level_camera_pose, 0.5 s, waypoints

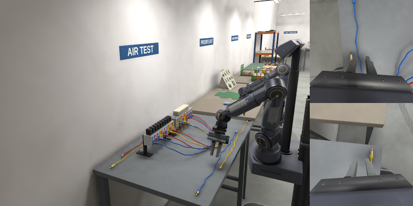R 703 661 1901, 14 91 39, 94 0 -33, 24. L 315 666 1231, -27 91 -32, -75 1 66, 24. Base. Camera 746, -1 27 96, 100 4 0
R676665725514591539594500467024 L579666558473591468425501566024 B500500500

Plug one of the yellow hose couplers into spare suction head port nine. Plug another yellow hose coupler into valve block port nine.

R688674727521591536587500450024 L587674553479591463414501550024
